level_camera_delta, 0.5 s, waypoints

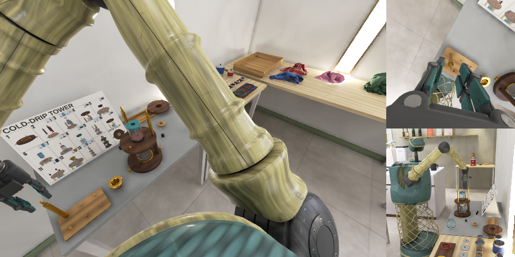R -499 480 191, 1 100 0, 47 0 88, 34. Camera 669, 0 68 73, 100 0 0

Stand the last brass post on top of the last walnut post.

R499557501500500500500
